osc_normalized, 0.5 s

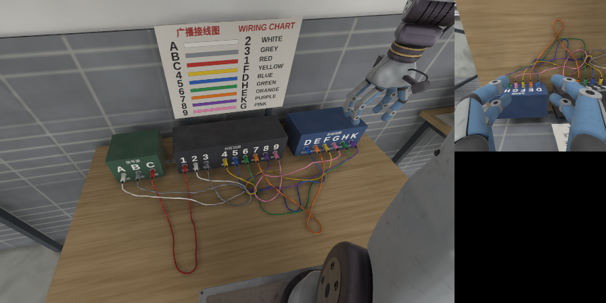R 635 -272 301, 0 0 -100, 0 100 0, 69, tips 18 -43 147, 18 42 146, -18 43 147, -18 -42 147. Base. Head -10 47. Camera 251 176 637, 67 -12 -73, -17 -99 0

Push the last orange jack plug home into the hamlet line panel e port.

done
